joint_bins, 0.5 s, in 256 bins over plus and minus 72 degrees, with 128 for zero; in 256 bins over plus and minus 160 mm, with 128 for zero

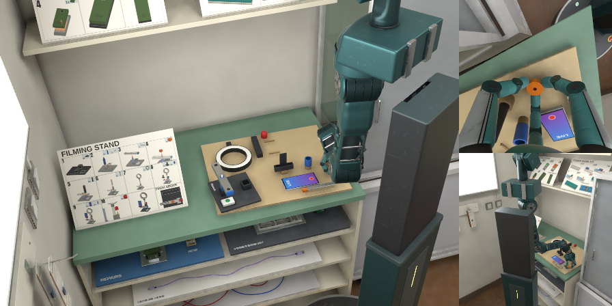R joints 43 2 81 -32 -57 -125, 306 -280 30, 0 0 -100, -5 100 0, 24, tips 0 -22 151, 17 10 151, -17 10 151. Torso joints 830. Base. Camera -513 991 1375, 58 -51 -64, -71 -70 -7

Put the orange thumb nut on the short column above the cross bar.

116 121 148 133 118 118 17 128 128 128 128 128 128 128 128 128 128 128 128 128
